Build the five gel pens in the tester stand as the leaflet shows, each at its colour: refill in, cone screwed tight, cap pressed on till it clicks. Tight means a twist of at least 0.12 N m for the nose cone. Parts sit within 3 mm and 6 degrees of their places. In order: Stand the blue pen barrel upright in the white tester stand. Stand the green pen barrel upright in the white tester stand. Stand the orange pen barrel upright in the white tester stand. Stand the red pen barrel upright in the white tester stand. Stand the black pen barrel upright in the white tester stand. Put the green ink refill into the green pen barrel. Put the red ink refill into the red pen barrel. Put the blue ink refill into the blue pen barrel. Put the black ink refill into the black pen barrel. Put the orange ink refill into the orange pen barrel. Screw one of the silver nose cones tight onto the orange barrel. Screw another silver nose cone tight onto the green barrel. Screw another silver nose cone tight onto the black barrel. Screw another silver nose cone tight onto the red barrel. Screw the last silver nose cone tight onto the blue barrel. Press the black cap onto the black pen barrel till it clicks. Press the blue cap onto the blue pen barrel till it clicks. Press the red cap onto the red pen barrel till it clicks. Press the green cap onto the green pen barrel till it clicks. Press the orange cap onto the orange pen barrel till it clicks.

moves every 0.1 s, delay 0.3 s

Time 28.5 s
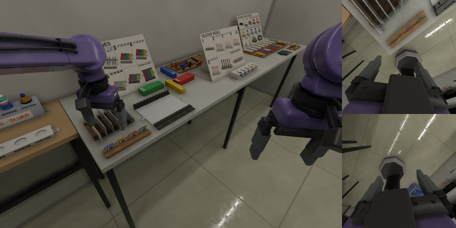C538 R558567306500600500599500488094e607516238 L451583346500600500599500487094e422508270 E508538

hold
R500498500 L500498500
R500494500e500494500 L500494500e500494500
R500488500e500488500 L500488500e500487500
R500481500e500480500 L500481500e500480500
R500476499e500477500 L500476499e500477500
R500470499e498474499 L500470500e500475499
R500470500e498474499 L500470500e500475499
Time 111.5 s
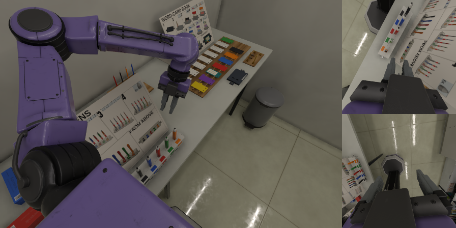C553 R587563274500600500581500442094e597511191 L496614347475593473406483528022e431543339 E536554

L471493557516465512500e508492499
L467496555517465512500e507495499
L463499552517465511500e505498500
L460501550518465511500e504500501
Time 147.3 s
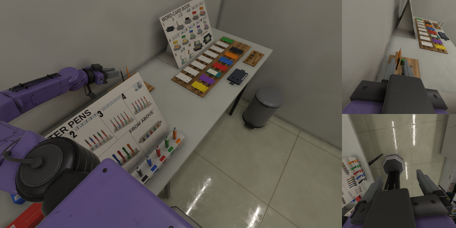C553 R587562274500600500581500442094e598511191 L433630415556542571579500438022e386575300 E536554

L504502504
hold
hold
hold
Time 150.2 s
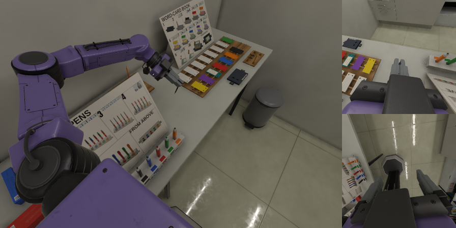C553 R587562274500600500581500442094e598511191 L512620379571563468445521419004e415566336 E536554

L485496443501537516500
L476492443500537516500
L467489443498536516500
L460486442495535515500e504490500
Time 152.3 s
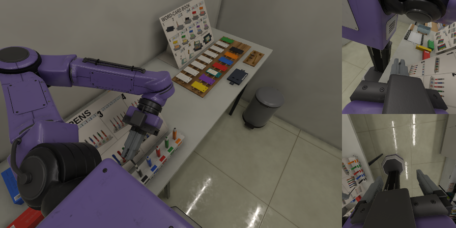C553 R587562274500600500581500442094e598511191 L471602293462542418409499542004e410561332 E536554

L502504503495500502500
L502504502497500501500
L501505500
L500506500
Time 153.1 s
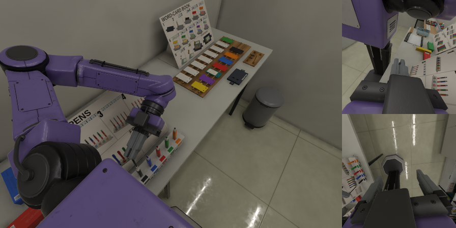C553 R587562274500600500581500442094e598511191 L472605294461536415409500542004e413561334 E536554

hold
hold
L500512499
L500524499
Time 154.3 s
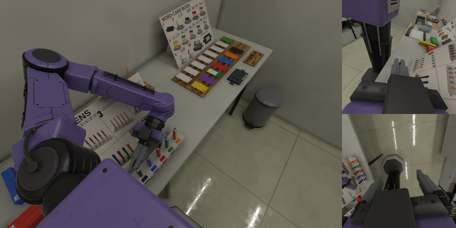C553 R587562274500600500581500442094e598511191 L472625294460535415410500543004e419566338 E536554

L500501500
hold
hold
L500500500500500500518
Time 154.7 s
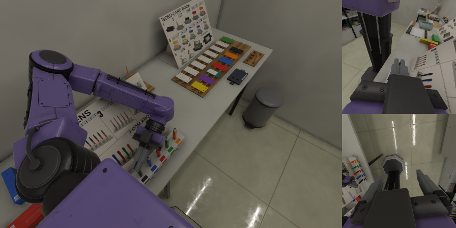C553 R587562274500600500581500442094e598511191 L472630294461536415409500542004e421567339 E536554

hold
hold
hold
L500492500e496501498
L501478501501500501500
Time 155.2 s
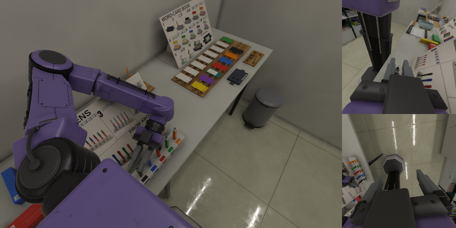C553 R587562274500600500581500442094e598511191 L472630294461536415409500542022e421567339 E536554

L505464509505498504500
L513455523512494510500
L518452537518490516500
L520451547522486520500
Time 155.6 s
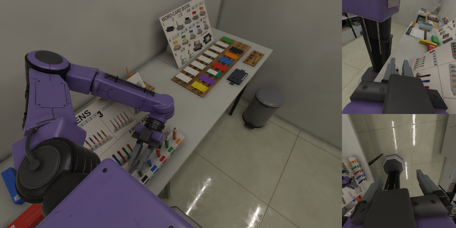C553 R587563274500600500581500442094e598511191 L472625295461536416409499542022e419567338 E536554

L518453554524484521500
L515457558526482522500
L511462561526480522500
L507467562526478521500e516463494
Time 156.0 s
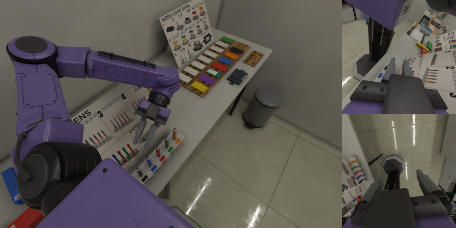C553 R587563274500600500581500442094e598511191 L478608308464548420407473526022e419557337 E536554

L504472564526477520500e516467493
L500477564526476519500
L497482565526474519500
L494486565525473517500
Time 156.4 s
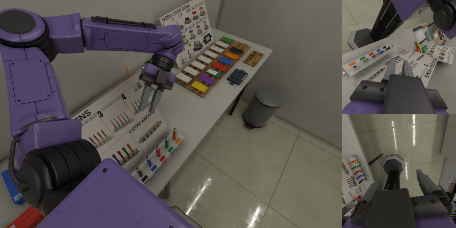C553 R587563274500600500581500442094e598511191 L481594331468563429416447489022e424543336 E536554

L491491566524472516500
L488496565524470514500
L485500565524469513500e509502505
L482505565523468512500e507507506
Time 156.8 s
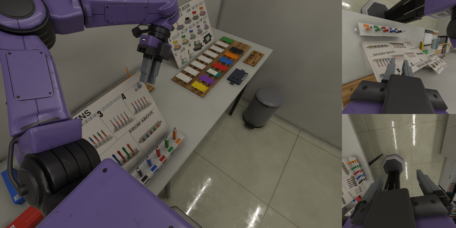C553 R587562274500600500581500442094e598511191 L480588354474577442440440447022e430533333 E536554

L479509564522468510500e507511509
L477514563522467509500e506513509
L475518562521466507500
L472523561521465506500
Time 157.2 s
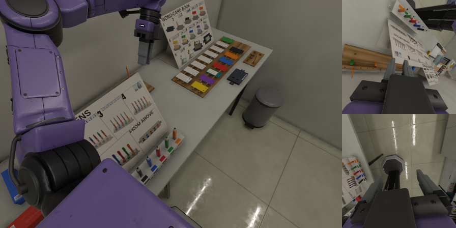C553 R587562274500600500581500442094e598511191 L475588378481588456477452415022e434533335 E536554

L468529559520465504500
L465534557519464503500
L462539553518464501500
L461543548517465500500
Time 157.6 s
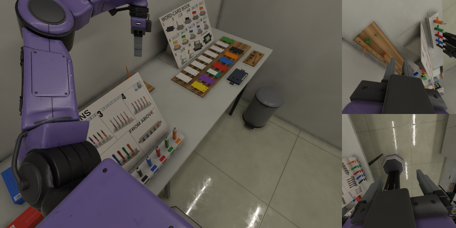C553 R587562274500600500581500442094e597511191 L466595400488595472520475405022e437538338 E536554

L461545541516469499500
L464543533513473498500
L470538525510479498500
L479533517507486499500
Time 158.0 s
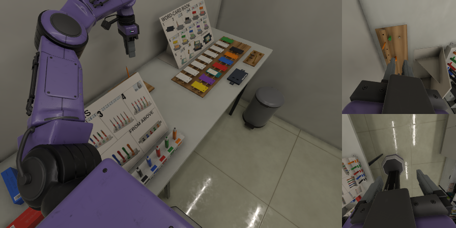C553 R587562274500600500581500442094e598511191 L452609418496599488560493420022e438546342 E536554

L487524510505492500500
L494513505503496500500
hold
hold
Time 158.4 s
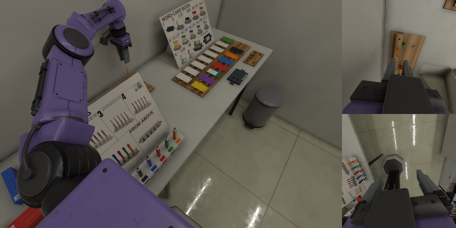C553 R587562274500600500581500442094e598511191 L443623426499600498577500437022e437555344 E536554

hold
L501509499500501500500
L502517498500501499500
L501524498
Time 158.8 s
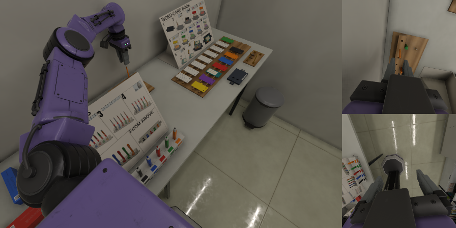C553 R587562274500600500581500442094e598511191 L442625427499600500579501439022e437556344 E536554

L500523499
L500518500
L500512500
hold
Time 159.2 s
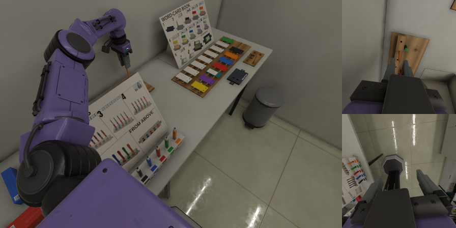C553 R587562274500600500581500442094e598511191 L442631426500600500578500438022e436558344 E536554

hold
hold
L500500500500500500478
hold
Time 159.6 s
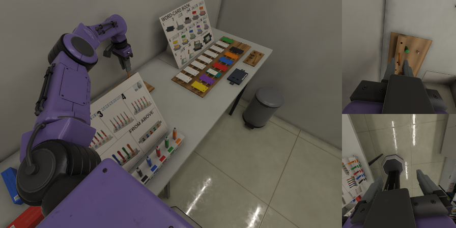C553 R587562274500600500581500442094e598511191 L442636426500600500578500438022e437560345 E536554

hold
hold
L500498499
L500486499
L502472499e493487497
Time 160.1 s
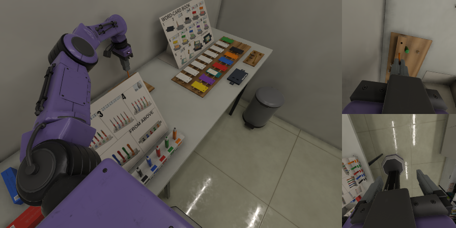C553 R587562274500600500581500442094e598511191 L442636426500600500578500438004e437560345 E536554

L512460498500502500500e495482496
L526457495500503500500
L544462489500505500500
L556468482499506500500
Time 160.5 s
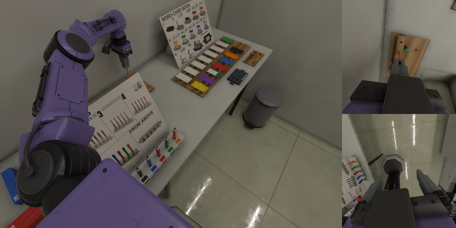C553 R587562274500600500581500442094e598511190 L442630426500600500578500438004e436558344 E536554

L561475474499508500500
L560478467499509500500
L557480460500509499500e495474489
L555481455500509499500e494476489
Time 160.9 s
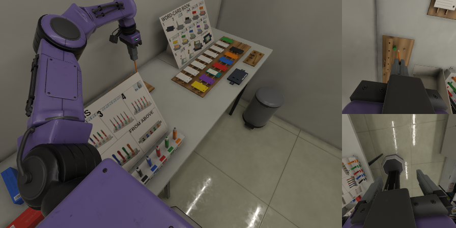C553 R587562274500600500581500442094e597511191 L458616422500600501574501433004e436548342 E536554

L551483450499510499500e494478488
L549485446499510500500e497479488
L545488442499511500500e496481488
L541489440499510500500
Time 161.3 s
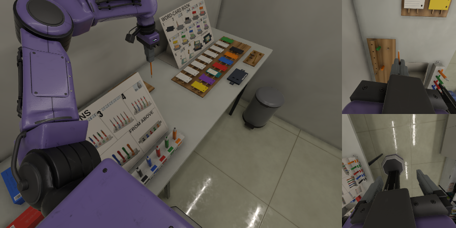C553 R587562274500600500581500442094e598511191 L479609408500600501566501425004e435538338 E536554

L536490436499510500500
L531492434499510500500
L526494431499510500500e494485487
L521496430498510500500e493488487
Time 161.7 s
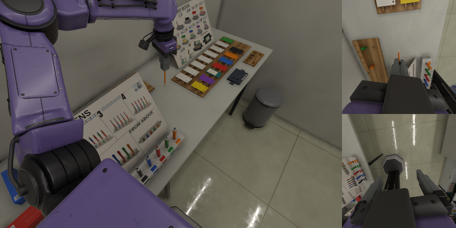C553 R587562274500600500581500442094e597511191 L495604387500600501556501417004e434531333 E536554

L515498429498509500500e491489487
L508499431499508500500e490489486
L501501437499507500500
L496503445499506500500e485499492
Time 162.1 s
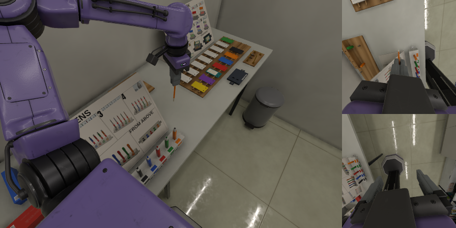C553 R587562274500600500581500442094e597511191 L505602362500600501545501410004e432524328 E536554

L494507458498504500500e484509500
L494509472498503500500e486515506
L496508486e492512506
hold
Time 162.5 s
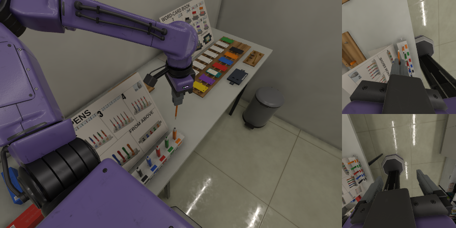C553 R587562274500600500581500442094e597511191 L505602340500600502537502407004e428521323 E536554

L500502498500500500500
hold
L500500499
hold
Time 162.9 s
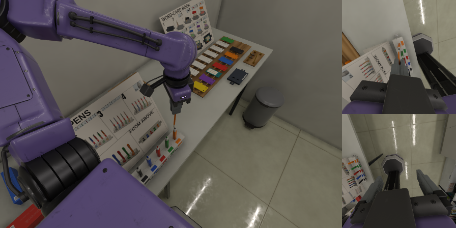C553 R587562274500600500581500442094e598511190 L504604335500600500535500406004e424525324 E536554

L500502501499500498500
L500504502499500496500e490514506
L500506501e490517508
L499506501e494514507
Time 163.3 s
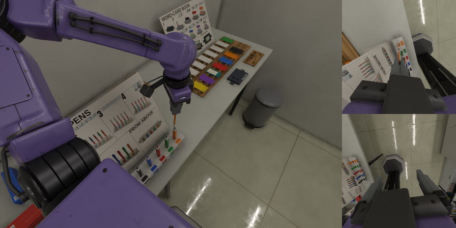C553 R587562274500600500581500442094e597511191 L504604335500600500535500406004e424525325 E536554

L500506500e498508505
L500506500e500504503
L501506500
L500506500
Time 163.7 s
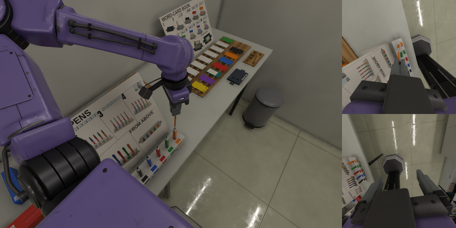C553 R587562274500600500581500442094e598511191 L504607335503600499535498406004e422530327 E536554

L500504500
hold
hold
hold
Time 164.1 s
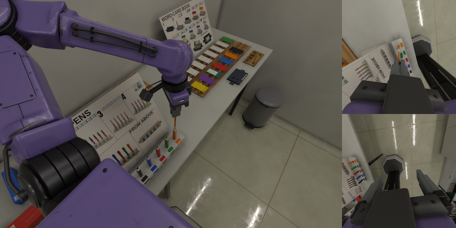C553 R587562274500600500581500442094e598511191 L504609335503600500535498406004e422531328 E536554

L500512500
L500525500
L500536500
L500539500e508512512
L500538500
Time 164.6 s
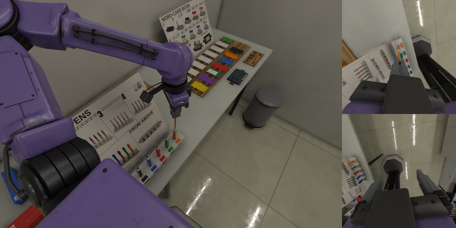C553 R587562274500600500581500442094e598511191 L504612335503600500535498406004e422531328 E536554

L500534499
L500527499
L500521499
L500512500
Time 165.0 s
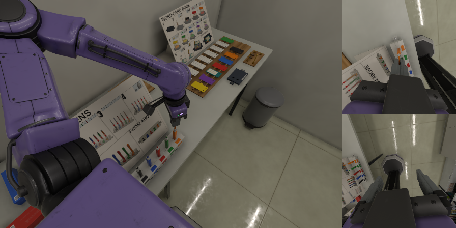C553 R587562274500600500581500442094e598511191 L504625335503600499535498406004e426535332 E536554

L500505500
hold
hold
L500500500500500500522
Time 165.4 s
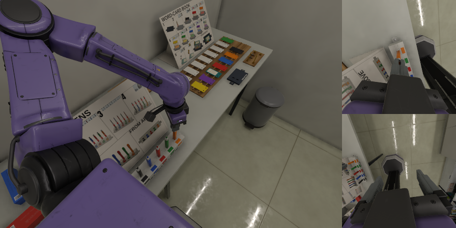C553 R587562274500600500581500442094e597511191 L504632335503600500535498406004e429536335 E536554

hold
hold
hold
L499497500
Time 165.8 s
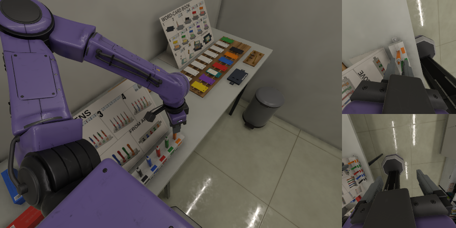C553 R587562274500600500581500442094e598511191 L504633335503600500535498406026e429537335 E536554

L500486501
L500473505499498500500e489496493
L501466523499491500500e490494492
L500467544500482501500e494494494
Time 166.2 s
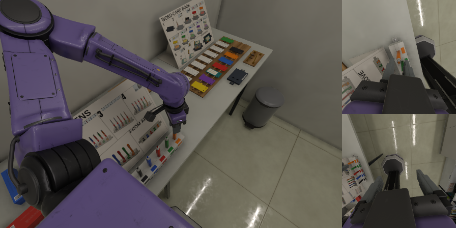C553 R587562274500600500581500442094e598511191 L504632335503600500535498406026e429537335 E536554

L495471561500475501500
L488476567500471502500
L480481569500468502500
L473486568500466502500e500499500
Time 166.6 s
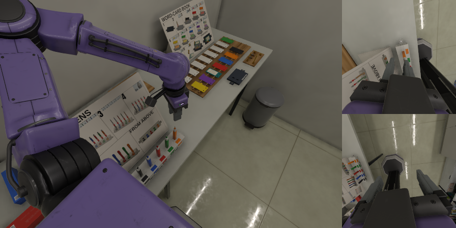C553 R587562274500600500581500442094e598511191 L504620345503600500548498412026e426535333 E536554

L466492566501464501500e498503501
L460498563501463501500e498505502
L455504560501462502500e499505502
L451508557501461502500e500507504
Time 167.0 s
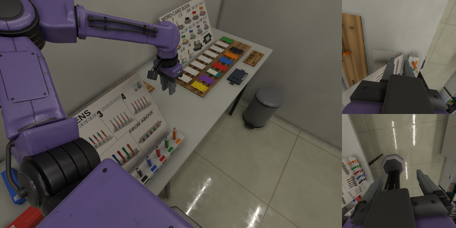C553 R587562274500600500581500442094e597511191 L496614370502600500579498439026e425533331 E536554

L447513553502461502500e500509505
L444518549502461502500e500511506
L442523544502462502500e499513506
L440527539502462502500e499516507
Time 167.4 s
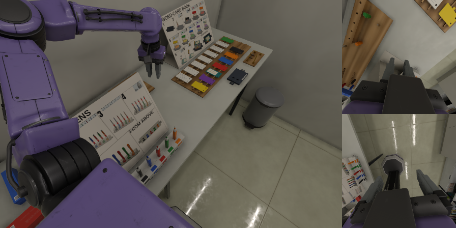C553 R587562274500600500581500442094e598511191 L480615392500600500598500482026e425535332 E536554

L439532533503463501500
L439535527503465501500
L439539520503467501500
L441540514502469501500
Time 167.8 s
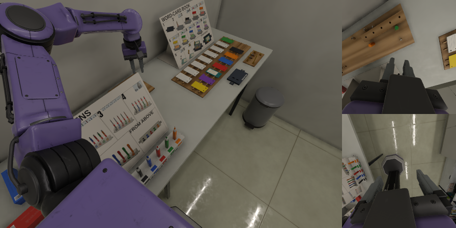C553 R587562274500600500581500442094e598511191 L459623407498600501595502530026e425540335 E536554

L447540508502474501500
L455537503502479501500e491522502
L465533502502486501500
L475527503501491501500
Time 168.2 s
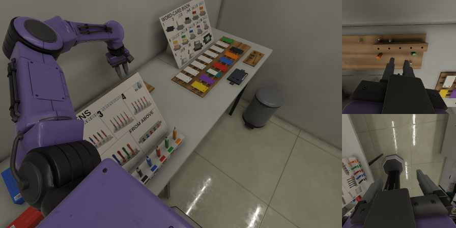C553 R587562274500600500581500442094e598511191 L437637414497600502575501566026e424547337 E536554

L486517503
hold
hold
hold
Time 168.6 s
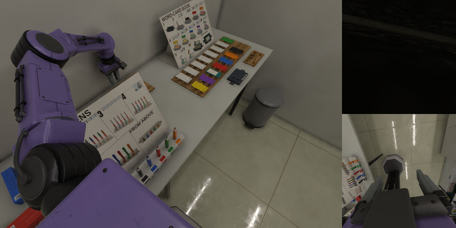C553 R587562274500600500581500442094e598511191 L425648415495600503562501578026e422555338 E536554

hold
hold
L499502501
L498504501501501499500
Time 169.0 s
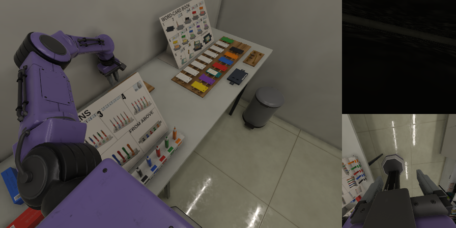C553 R587562274500600500581500442094e598511191 L424649416495600503562501578026e423557339 E536554

L498506501
L499506500
L500507499
L500506500
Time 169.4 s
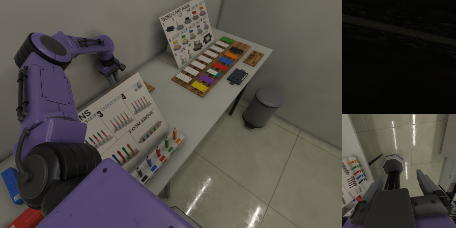C553 R587562274500600500581500442094e598511191 L424650416496600504562500578026e423557339 E536554

L500506500
L500506500
L500507500
L500506500
